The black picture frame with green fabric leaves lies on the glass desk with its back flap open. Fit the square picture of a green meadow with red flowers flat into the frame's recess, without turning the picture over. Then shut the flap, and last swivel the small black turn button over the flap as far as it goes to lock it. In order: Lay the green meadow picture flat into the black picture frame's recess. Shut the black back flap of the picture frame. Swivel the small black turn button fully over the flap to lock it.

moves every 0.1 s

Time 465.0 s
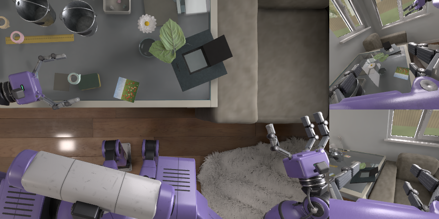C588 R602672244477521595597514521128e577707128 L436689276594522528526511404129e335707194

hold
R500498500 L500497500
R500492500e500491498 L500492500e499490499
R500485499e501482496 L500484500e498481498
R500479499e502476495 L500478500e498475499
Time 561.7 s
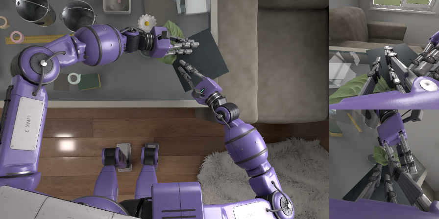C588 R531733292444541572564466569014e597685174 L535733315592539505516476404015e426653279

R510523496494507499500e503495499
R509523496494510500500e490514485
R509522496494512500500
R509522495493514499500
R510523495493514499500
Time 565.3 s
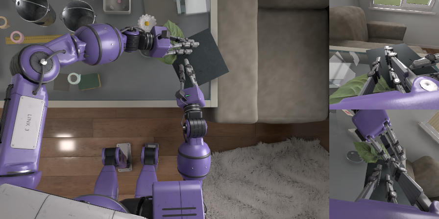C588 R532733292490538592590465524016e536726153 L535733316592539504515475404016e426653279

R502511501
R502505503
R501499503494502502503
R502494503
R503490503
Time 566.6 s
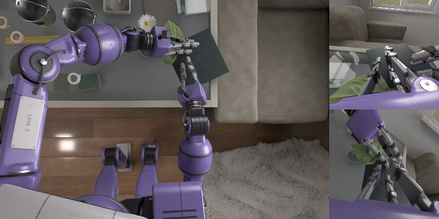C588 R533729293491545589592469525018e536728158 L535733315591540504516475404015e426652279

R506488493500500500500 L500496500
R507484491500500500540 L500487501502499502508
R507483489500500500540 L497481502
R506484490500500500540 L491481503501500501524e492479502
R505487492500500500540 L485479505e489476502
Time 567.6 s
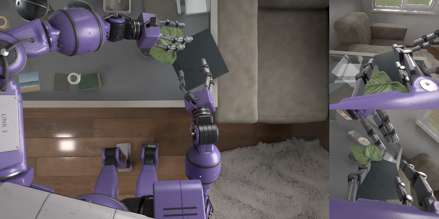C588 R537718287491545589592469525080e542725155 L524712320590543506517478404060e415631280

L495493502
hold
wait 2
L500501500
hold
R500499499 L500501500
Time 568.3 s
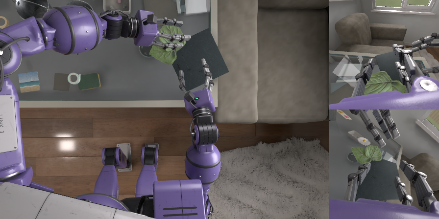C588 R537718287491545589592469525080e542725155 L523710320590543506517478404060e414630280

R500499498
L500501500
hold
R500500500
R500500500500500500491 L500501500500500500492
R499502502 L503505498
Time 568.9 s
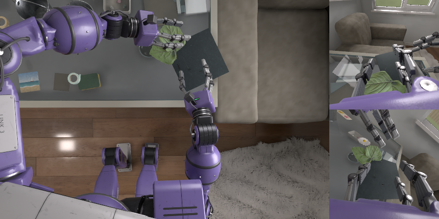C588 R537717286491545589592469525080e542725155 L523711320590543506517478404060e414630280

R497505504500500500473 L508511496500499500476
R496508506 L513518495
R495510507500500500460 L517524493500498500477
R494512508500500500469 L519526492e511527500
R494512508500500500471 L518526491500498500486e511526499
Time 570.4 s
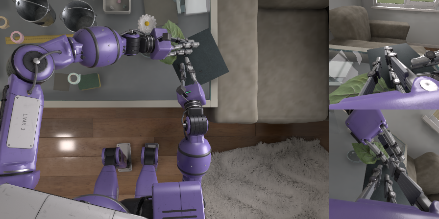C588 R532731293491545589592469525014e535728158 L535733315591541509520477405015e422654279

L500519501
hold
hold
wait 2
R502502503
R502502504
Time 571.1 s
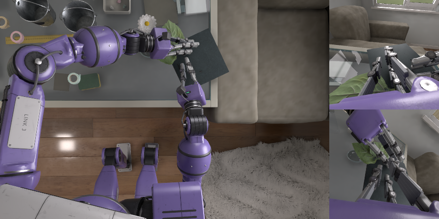C588 R532731293491545589592469525014e535728158 L535733315591540508520476405015e423654279

hold
hold
hold
R501503502
R501506502
R502508502
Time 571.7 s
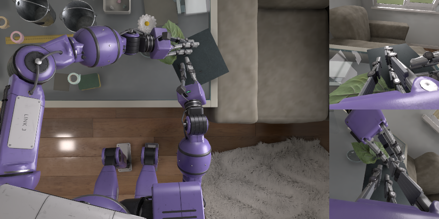C588 R532732293491545589592469525014e535728158 L535733315591540508519476405015e423654279

R502508501
R501509501
R501512500
R502516498 L500519501
R503519497 L500519502
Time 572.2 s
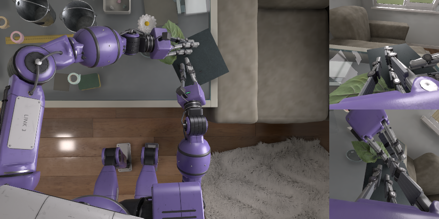C588 R532733293491542590591467524015e535727156 L535733315591540508519476405015e423654279

R504520495
R504521493 L499519503
R505521491
R506521489 L499519503
R506521488
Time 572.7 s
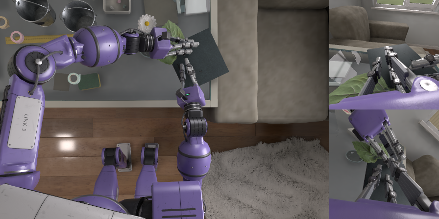C588 R532733293490539592591466524016e536726154 L535733315591540508519475405016e424654279

R507521488 L499519503
hold
hold
hold
R505516496
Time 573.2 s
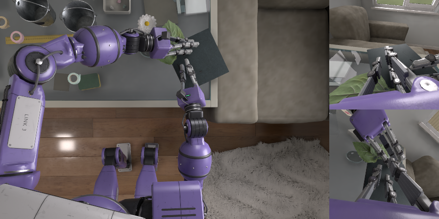C588 R532733292489537592591466524015e537726153 L535733315591540508519475405016e424654279

R503510501 L500519502
R502504503 L500517501
R502498504 L501515500
R501492503 L501510500
R501487502499500501510 L501504500e500497500
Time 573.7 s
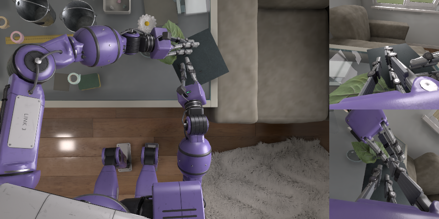C588 R532731293491544589592468525014e535728158 L535733315591541508520476405015e423653279

R502489499 L501495500e498491501
R503491497499500500526 L500486501502500501508e495487502
R504490494 L495481502
R506488493500500500531 L490482503500500500524
R506488492 L486479505
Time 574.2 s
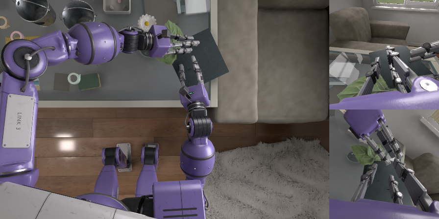C588 R534725291491545589592469525048e538727158 L534726316590542509521477405030e420647280

R507488492500500500524 L482475507500500500524
R506488492 L481473507
R505488493500500500516 L482475506500500500514e488472499
R505491495 L486480505
R504494496 L490486504
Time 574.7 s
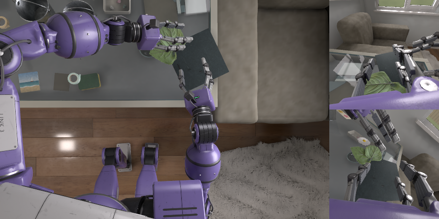C588 R538718287491545589592469525080e542725156 L524712319590542510521478405060e412633280

L495494502
hold
hold
hold
hold
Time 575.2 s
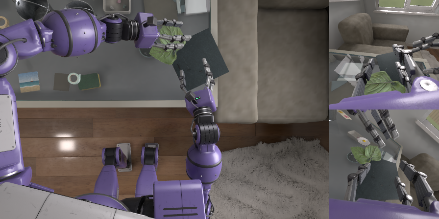C588 R538717287491545589592469525080e543725155 L523710320590542510521478405060e411631280

hold
R499500499
R499500498
hold
hold
hold
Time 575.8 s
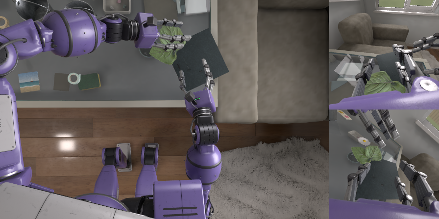C588 R538717286491545589592469525080e542725155 L523710320590542510521478405060e411631280

hold
hold
hold
hold
hold
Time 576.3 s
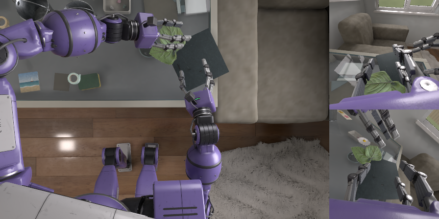C588 R538717286491545589592469525080e542725155 L523711320590542510521478405060e411631280

done
